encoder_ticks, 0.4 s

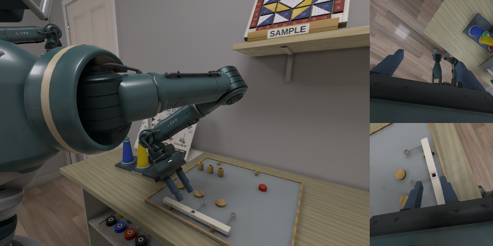R joints 99 46 -134 127 -99 96 -158, 267 -325 879, -25 -60 -76, -87 49 -10, 38. L joints 136 41 -118 72 -60 104 -154, 494 308 1231, 0 0 -100, 0 -100 0, 110. Torso joints 412. Base. Camera -224 -430 1217, 96 20 -22, 20 -98 -1
3173,2576,522,3490,924,3139,255,38,3593,2517,700,2870,1368,3232,299,110,412,0,0,2048

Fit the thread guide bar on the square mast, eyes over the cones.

3171,2580,510,3492,927,3144,185,38,3593,2517,700,2870,1368,3232,299,110,412,0,0,2048
